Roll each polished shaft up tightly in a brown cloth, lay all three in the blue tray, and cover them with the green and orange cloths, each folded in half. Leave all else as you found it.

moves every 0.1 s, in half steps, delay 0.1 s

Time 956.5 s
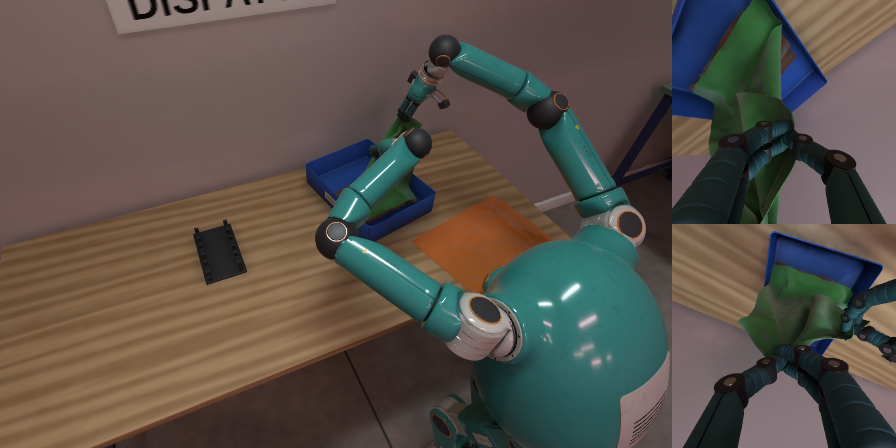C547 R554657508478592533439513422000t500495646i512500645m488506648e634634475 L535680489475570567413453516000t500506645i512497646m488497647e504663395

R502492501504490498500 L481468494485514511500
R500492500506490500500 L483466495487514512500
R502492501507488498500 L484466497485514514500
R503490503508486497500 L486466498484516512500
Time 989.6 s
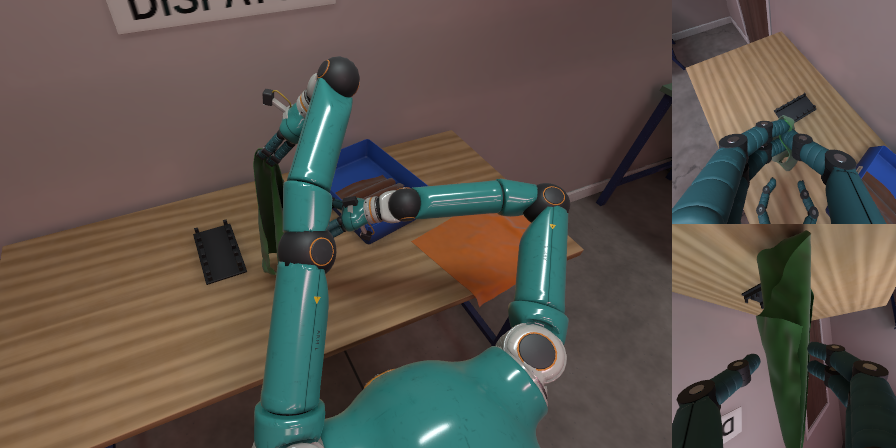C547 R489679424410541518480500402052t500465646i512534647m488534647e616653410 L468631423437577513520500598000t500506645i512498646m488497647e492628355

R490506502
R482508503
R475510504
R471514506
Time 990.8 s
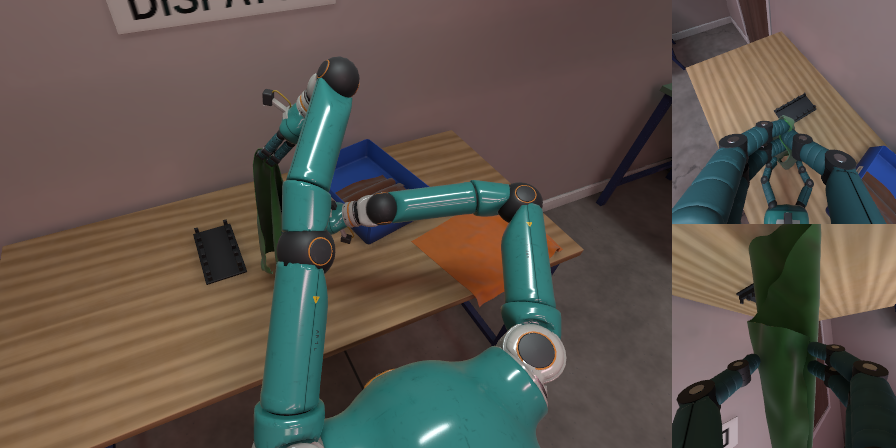C547 R477684426410541518480500402052t500465646i512534647m488534647e604656414 L468631423437577513520500598000t500506645i512498646m488497647e491627355

hold
hold
hold
hold
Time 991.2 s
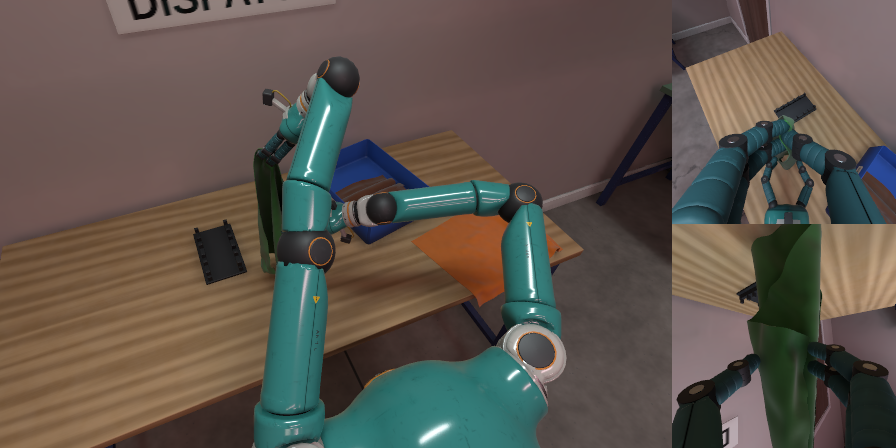C547 R477684426410541518480500402052t500465646i512534647m488534647e604656414 L468631423437577513520500598000t500506645i512498646m488497647e491627355

hold
hold
hold
hold
hold
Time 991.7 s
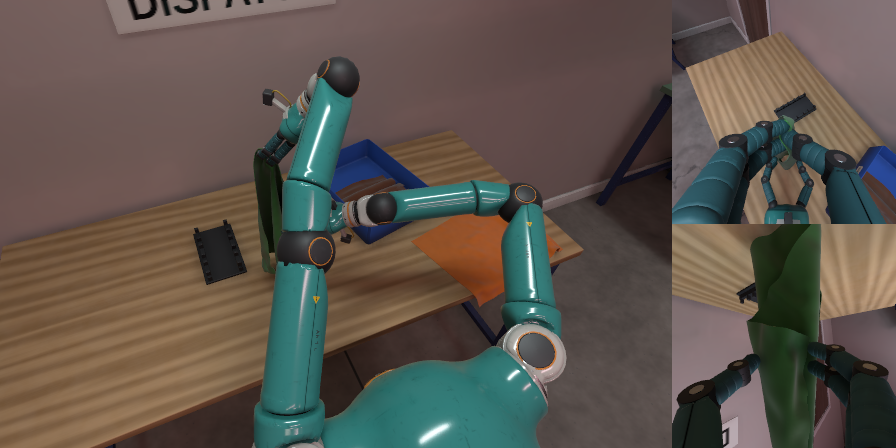C547 R477684426410541518480500402052t500465646i512534647m488534647e604656414 L468631423437577513520500598000t500506645i512498646m488497647e491627355

hold
hold
hold
hold
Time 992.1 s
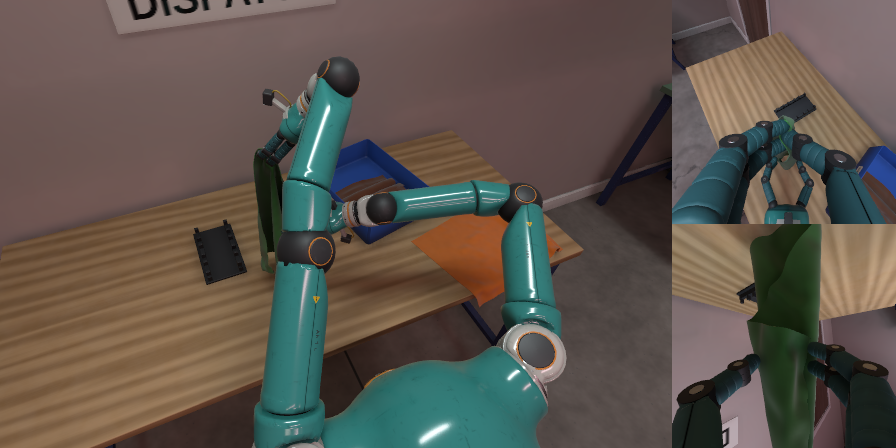C547 R477684426410541518480500402052t500465646i512534647m488534647e604656414 L468631423437577513520500598000t500506645i512498646m488497647e491627355

Rt500503500i500497500m500497500
R497500500t500505500i500495500m500495500
Rt500505500i500495500m500495500
R497502500t500506500i500495500m500494500
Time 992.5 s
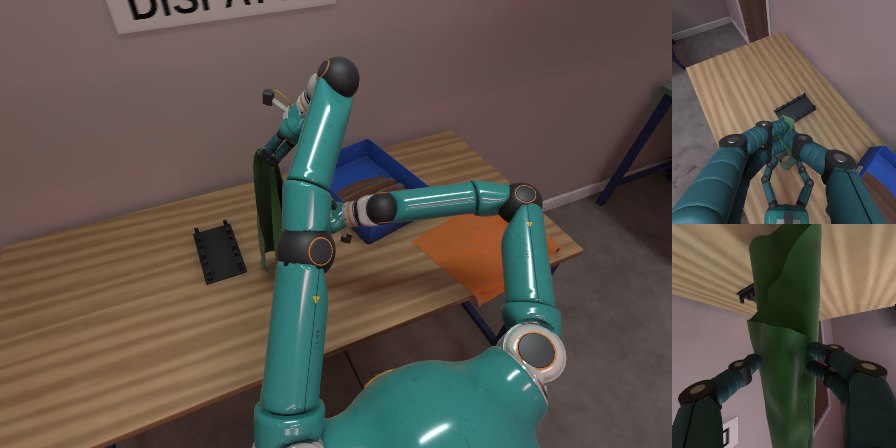C547 R477684426410541518480500402046t500468646i512531647m488531647e604656414 L468631423437577513520500598000t500506645i512498646m488497647e491627355

Rt500506500i500495500m500494500
R497502500t500506500i500495500m500494500
Rt500506500i500495500m500494500
R497502500t500506500i500495500m500494500
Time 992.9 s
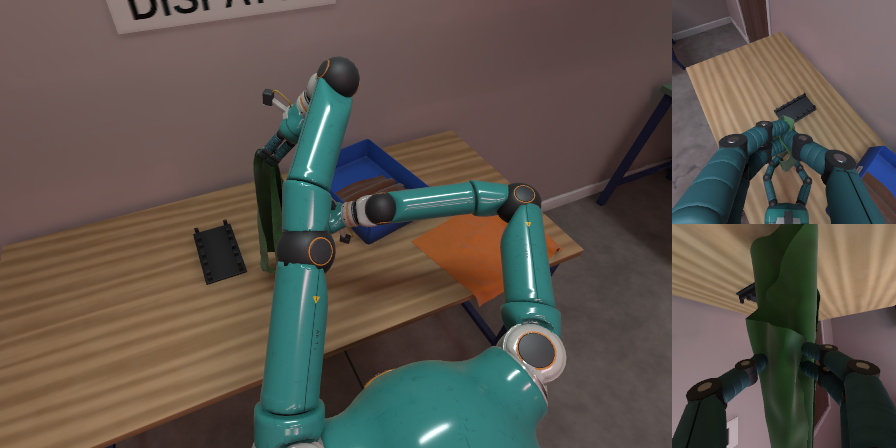C547 R476685426410541518480500402033t500475646i512525647m488524647e603656414 L468631423437577513520500598000t500506645i512498646m488497647e491627355

Rt500506500i500495500m500494500
R497500500t500506500i500495500m500494500
R497500500t500506500i500495500m500494500
Rt500506500i500495500m500494500
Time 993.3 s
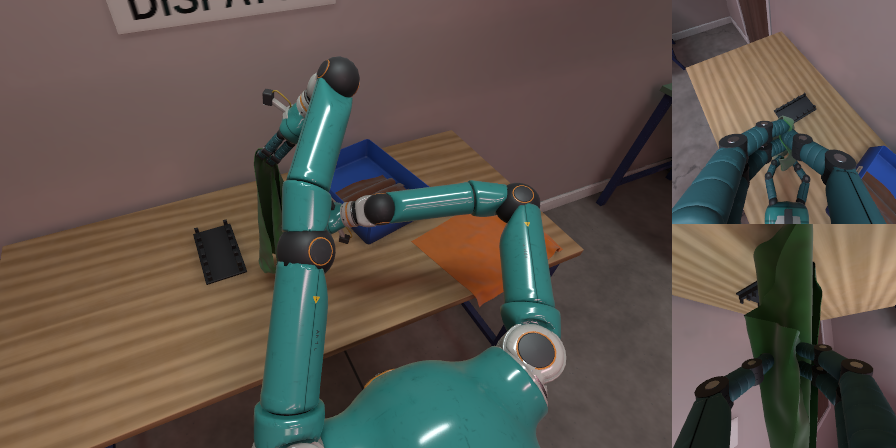C547 R476685426410541518480500402021t500481646i512520647m488518647e603656414 L468631423437577513520500598000t500506645i512498646m488497647e491627355

R497502500t500506500i500495500m500494500
Rt500506500i500494500m500494500
Rt500506500i500494500m500494500
R499500502t500506500i500494500m500494500
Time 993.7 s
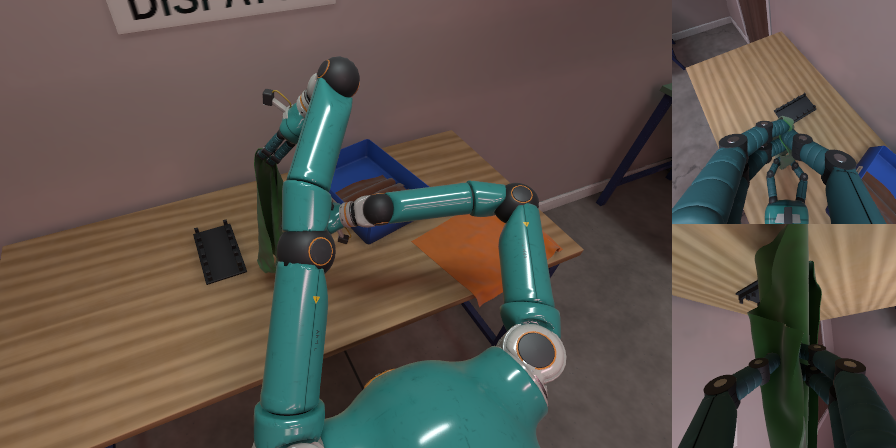C547 R476685426410541518480500402006t500489646i512514647m488511647e602657414 L468631423437577513520500598000t500506645i512498646m488497647e491627355

Rt500506500i500494500m500494500
Rt500506500i500494500m500494500
Rt500507499i500493499m500492499
Rt500503498i500492499
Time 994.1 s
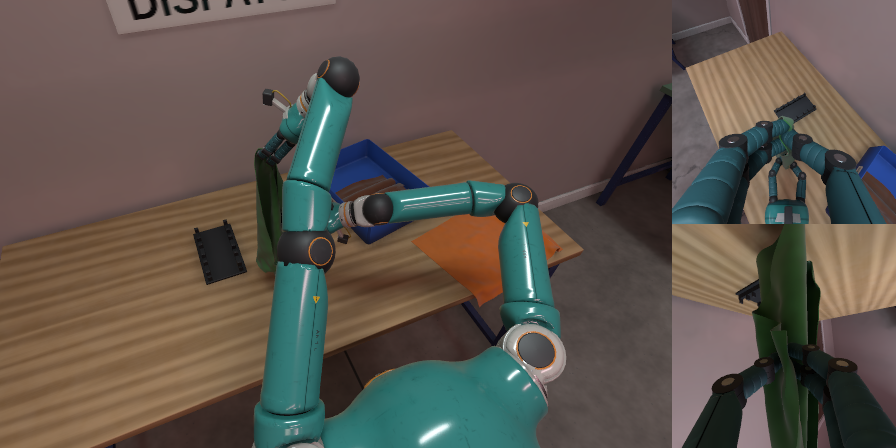C547 R475685426410541518480500402000t500492647i512510648m488508648e602657414 L468631423437577513520500598000t500506645i512498646m488497647e491627355

Ri500491499m500495498
Rt500507497i500496498m500493497
Rt500512496i500494497m500491496
Rt500516494i500492495m500488495
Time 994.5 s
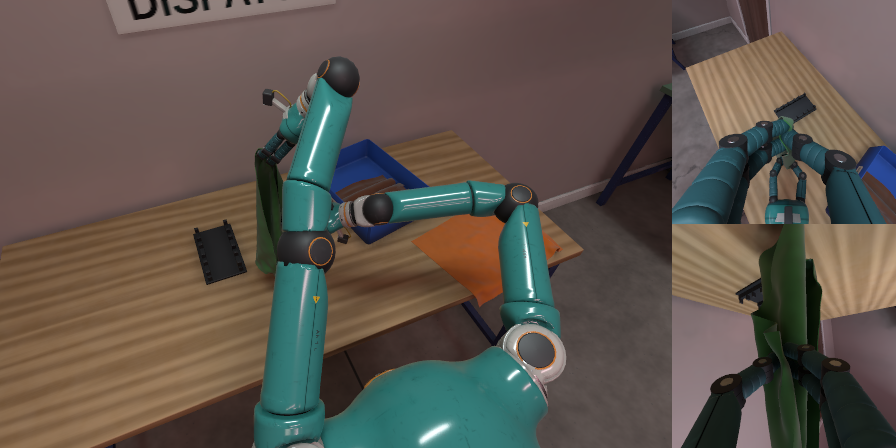C547 R475685426410541518480500402000t500491648i512508648m488507649e602657414 L468631423437577513520500598000t500506645i512498646m488497647e491627355

Rt500518492i500489494m500486493
Rm500486494
Ri500489495
hold
hold
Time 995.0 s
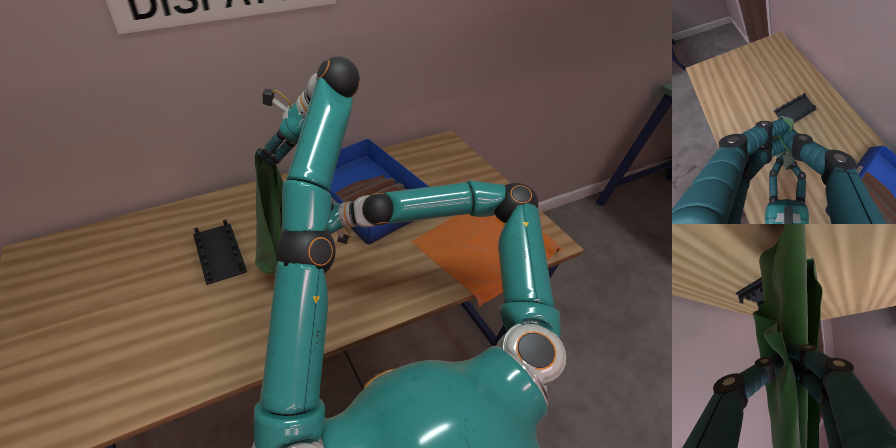C547 R475685426410541518480500402000t500492647i512507647m488507649e602657414 L468631423437577513520500598000t500506645i512498646m488497647e491627355

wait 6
R504498501500500497500 L500500500501500498500
R507496504502498494500 L499500502503498497500
R512494505504498493500 L499500502504498495500
R513494506504498493500 L499500502504498495500
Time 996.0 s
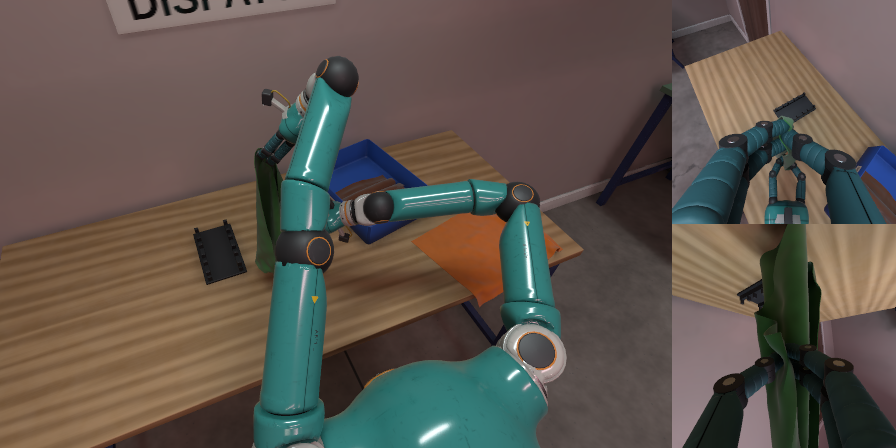C547 R476685427411542518481501402000t500492647i512507647m488507649e603655414 L468631423438577513519499598000t500506645i512498646m488497647e491627355

R515492508504498493500 L497498500505496494500
R518492510505500491500 L499500502507496492500
R519490512506500490500 L497502503508496494500
R519490509505498488500 L496500502508496494500
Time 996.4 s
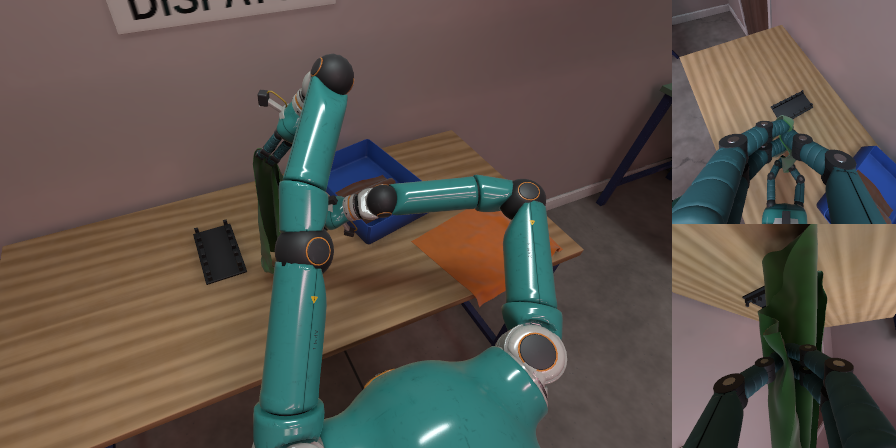C547 R480683429414547519482506402000t500492647i512507647m488507649e605651412 L468631424441580515517493598000t500506645i512498646m488497647e488626354

R520490510505498488500 L496500502507496492500
R522486511506498487500e508482491 L497502503508496491500
R523484513506496487500e508482491 L497502503509496489500
R522484511508496485500 L494500500509494489500
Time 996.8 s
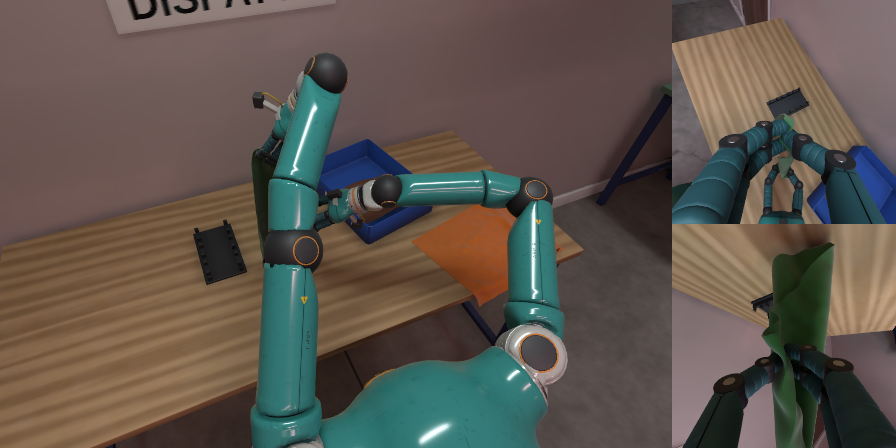C547 R485681431418554519485512402000t500492647i512507647m488507649e607648410 L467631425446582518513486598000t500506645i512498646m488497647e484625353

R522484511508496485500 L495500503509494489500
R522484514508498485500 L496502505509494489500
R522482514509498484500 L496502505511494491500
R522480514507498483500 L495502503511494491500
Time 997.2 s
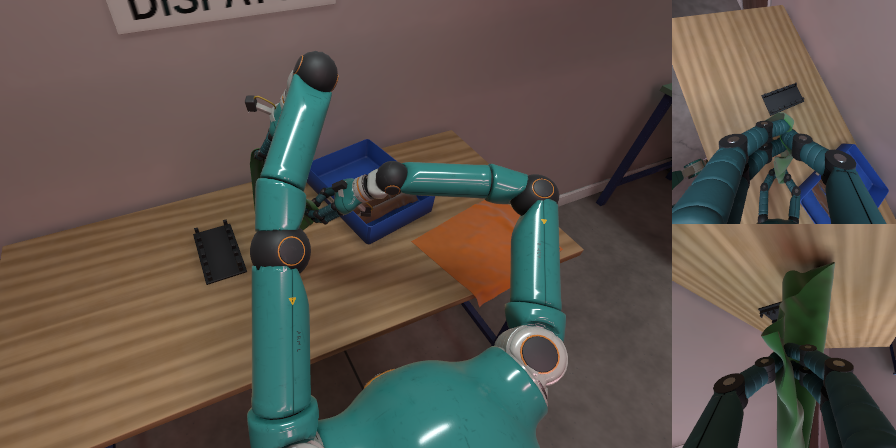C547 R489678433423561520488518402000t500492647i512507647m488507649e608646409 L466631425451584522508480598000t500506645i512498646m488498647e481624352

R521480513507496483500 L494502500509496489500
R521480516509496484500 L496502502509496489500e475490486
R521480516509498484500 L496502505509494489500m500509496
R521478516507498483500 L495502503509494489500
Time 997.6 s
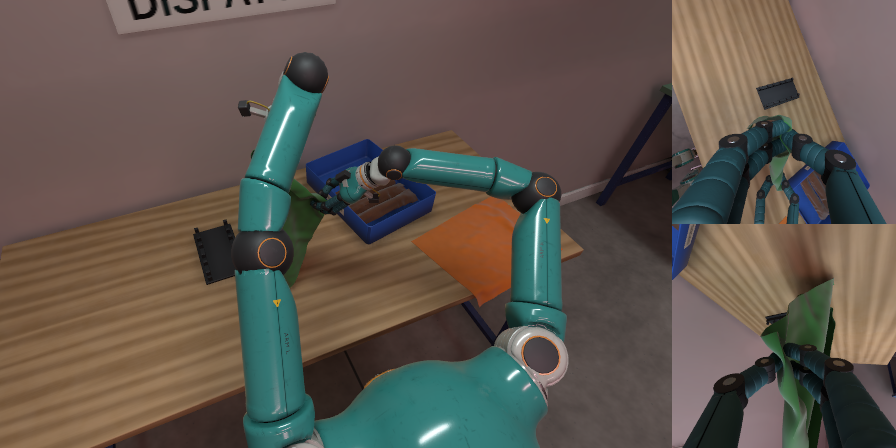C547 R495673437432570523494526404000t500492647i512507647m488507649e607643408 L465632426457586527502471596000t500506645i512498646m488498647e474622349

R519476514509496481500 L493504505511496491500
R518476516510496482500 L492504503511496491500
R518476516510496482500 L495504503509494489500
R518476516507498483500 L497504503509494489500
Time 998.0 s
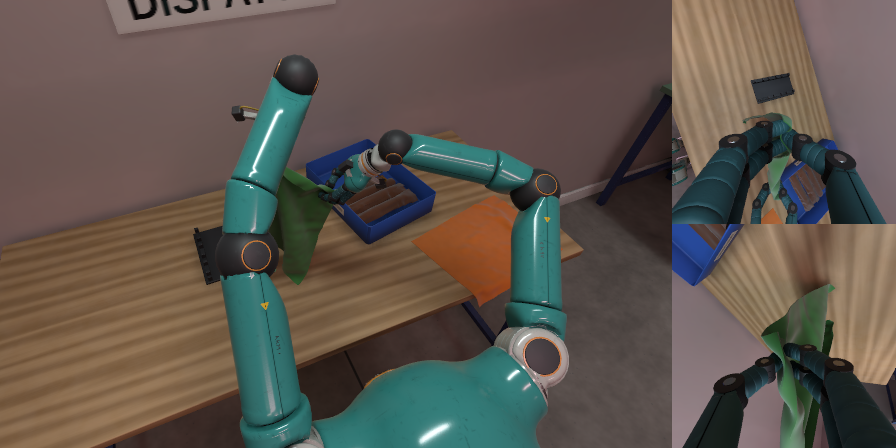C547 R499668440441576526501533405000t500492647i512507647m488507649e604640407 L464633427462587532496464593000t500506645i512498646m488498647e468621347

R517476515507498483500 L496504505509494489500
R515476513510496482500e484476488 L495504503509496489500
R514478512510496482500 L493504502509496489500
R512476511510498482500 L496502502509494492500
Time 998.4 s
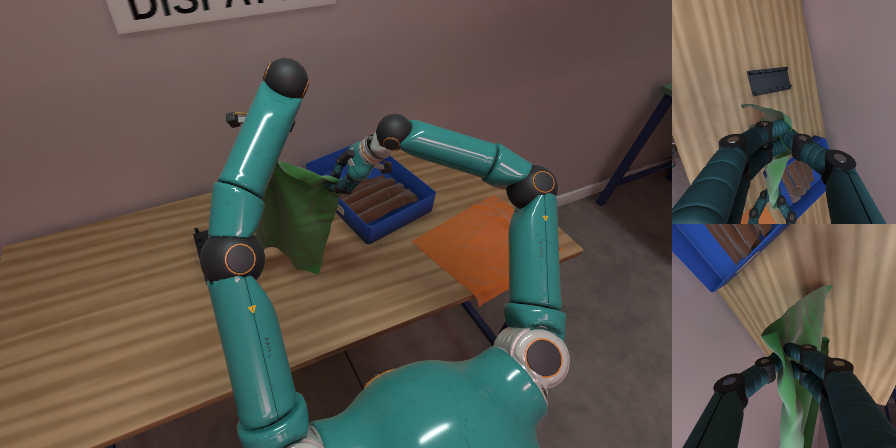C547 R503663443451582530508538408000t500492647i512507647m488507649e600635404 L463634428467587537489458590000t500506645i512498646m488498646e462621344

R514480512509498484500 L496504505509494492500
R512476513509498484500 L496504505508496491500
R509480511507498483500 L495504503508496491500
R509478508508496485500 L496504502507496492500
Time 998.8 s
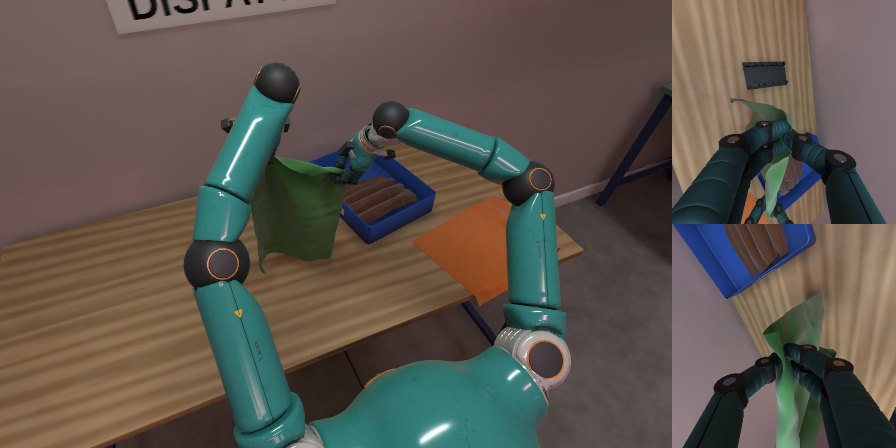C547 R506659446460585534514542411000t500493647i512507647m488507649e596632403 L463635429471587541483453587000t500506645i512498646m488498646e458621343

R509480508508496485500 L496504502507496492500
R509480508508498485500 L497504503507496492500
R506482508508498485500 L496502502507496492500
R506482508506498487500 L497502500508496494500
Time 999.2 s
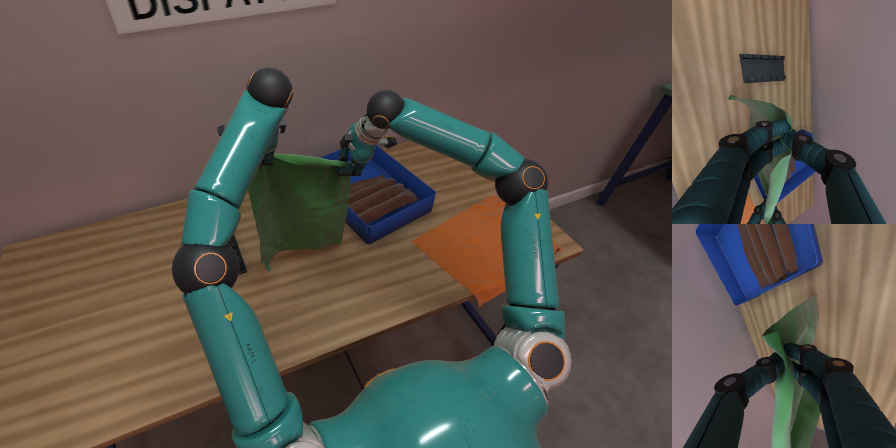C547 R508654447469587538521545413000t500493647i512507647m488506649e591630401 L462635429475586545478450584000t500506645i512498646m488498646e455622341

R505484507506498487500 L497502500508496494500
R506484505506498490500 L497502503505498494500
R505486504506498490500 L497504503504498495500
R505486507505498491500 L499504502504496495500
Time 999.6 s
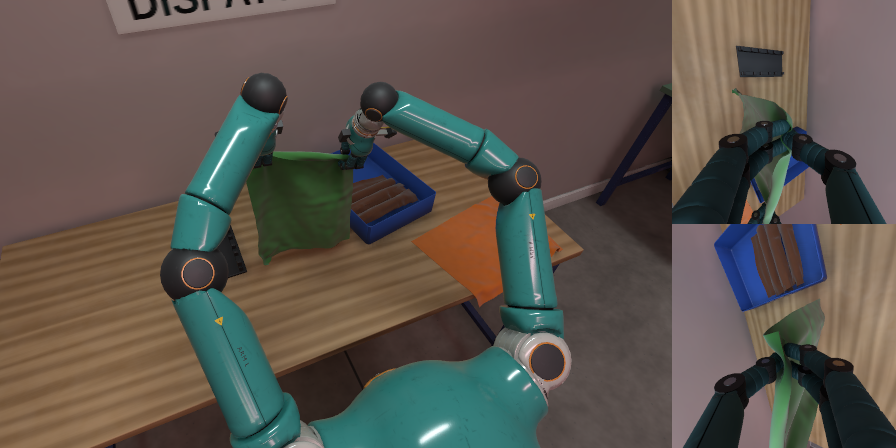C547 R510651449476588541527547416000t500493647i512507647m488506649e587628399 L461636430478585548474447581000t500506645i512498646m488498646e451622339

R503488505505500491500 L497502500504498495500
R502490504504500493500 L499502502504498495500
R503492503504498493500 L497502500504498495500
R503492503502498494500
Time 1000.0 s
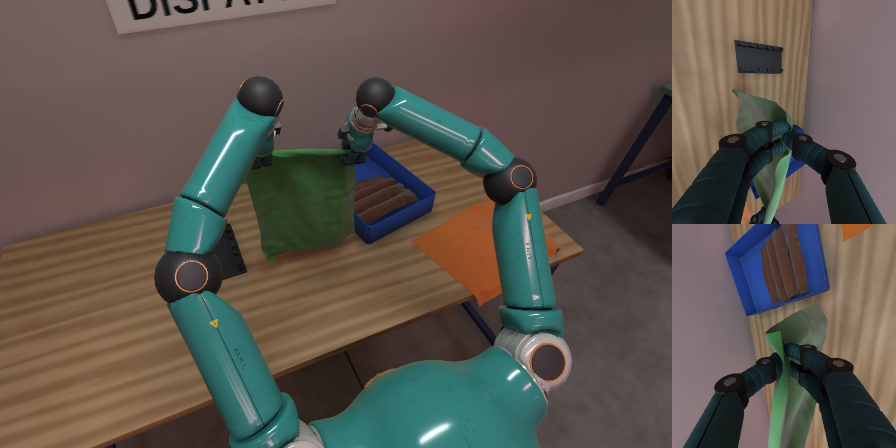C547 R510649450481588544531548418000t500493647i512507647m488506649e585627398 L461637430479584550470446578000t500506645i512498646m488498646e449623338

hold
hold
hold
hold
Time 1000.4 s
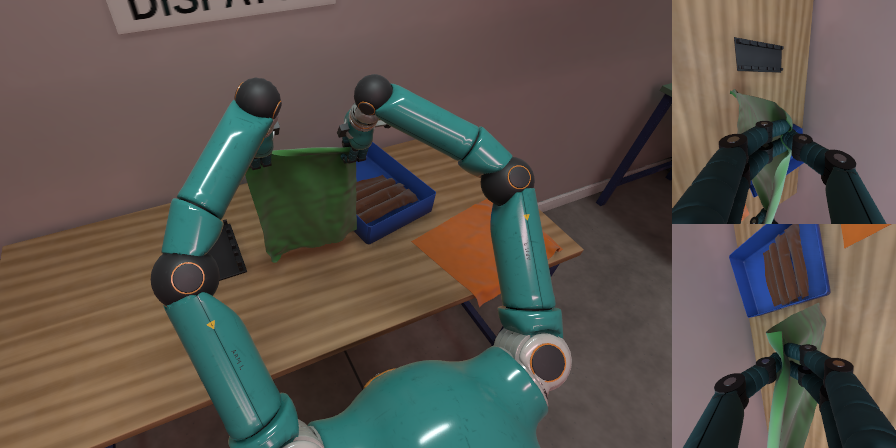C547 R511648450483588544532548418000t500493647i512507647m488506649e584627398 L461637430480584551470445578000t500506645i512498646m488498646e449623338

hold
hold
hold
hold
